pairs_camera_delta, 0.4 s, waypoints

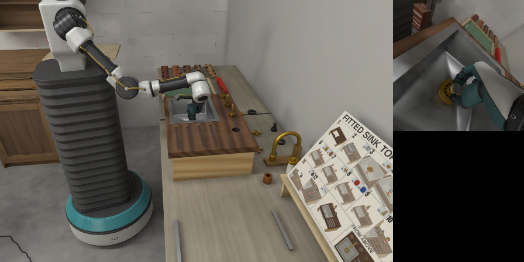R -21 -60 1390, -2 85 53, -22 -52 82, 25, tips 14 25 124, 24 65 126, 6 65 126, -10 41 66, -22 39 60. Base. Camera 786, 1 -84 -54

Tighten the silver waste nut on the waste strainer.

position x=+0 y=+1 z=+0 rotation rx=-0.9 ry=+37.4 rz=+23.6 grip=-18 thumb thumb_x=+3 thumb_y=+22 thumb_z=-6 index index_x=-2 index_y=-9 index_z=-3 middle middle_x=-1 middle_y=-10 middle_z=-3 ring ring_x=+0 ring_y=+0 ring_z=-3 little little_x=+1 little_y=+0 little_z=-3 | base forward=+0 left=+0 turn_left=+0.0
